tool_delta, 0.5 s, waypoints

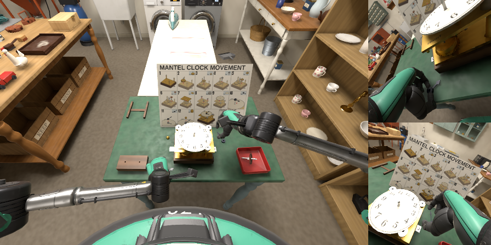R 133 483 341, -28 96 6, -1 -6 100, 17, tips 15 24 124, 15 69 125, 6 43 74, -10 40 66, -21 39 60. L -82 631 229, 0 100 1, 29 1 -96, 4, tips 18 -32 106, 19 -60 108, 7 -43 67, -9 -40 60, -21 -40 55. Base. Head 0 52. Camera 1489, 0 78 62, 100 0 0

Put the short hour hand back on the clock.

R411510446511471465501t500500500i500500500m500500500r500500500l500500500 L516492411499500505497t500499498i501504498m500499497r499499498l500499499 B500500500 E500500
